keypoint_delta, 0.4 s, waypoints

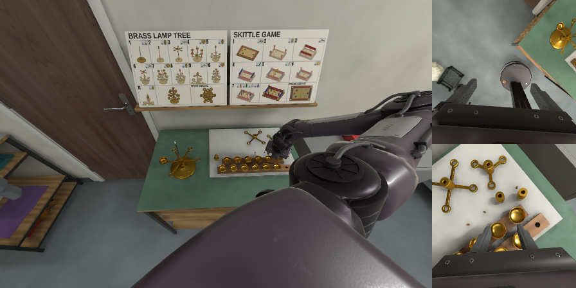R 329 661 473, 20 93 32, 86 -1 -51, 52. L -408 249 60, 0 100 0, 78 0 62, 110. Base. Head -39 50. Camera 752, 0 77 64, 100 0 0

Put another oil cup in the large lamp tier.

R543511509510497507504498499 L500500500 B500500500
